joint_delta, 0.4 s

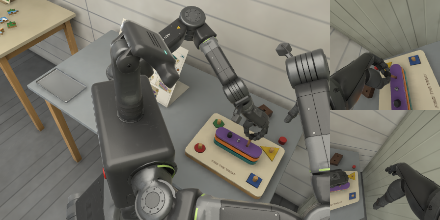R joints 115 34 -73 103 -99 101 -114, 455 -113 459, 0 0 -100, 100 0 0, 96, tips 15 -12 123, 21 106 124, 4 106 125, -13 107 122, -28 104 102. L joints 104 31 -113 115 59 -50 66, 447 29 173, -1 -1 -100, -84 54 0, 12, tips 15 -33 124, 24 -60 125, 6 -59 125, -10 -43 56, -22 -42 51. Torso joints 328. Base. Camera -47 -445 1010, 19 62 -76, 96 -28 1

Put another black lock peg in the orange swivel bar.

R501499500499501501499500t500500500 L465491482490444513529488t501488497i498507498m500505498r500501500l501500501 T499 B500500500
